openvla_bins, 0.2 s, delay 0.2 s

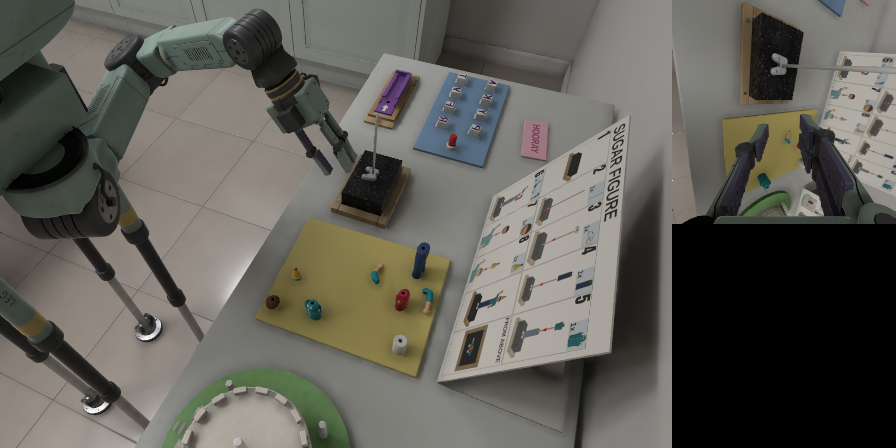R -1 -113 855, 52 70 49, 80 -19 -57, 39. Base. Camera 758, -2 -61 -79

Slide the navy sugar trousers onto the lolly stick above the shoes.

141 143 116 155 172 153 88 128 128 128
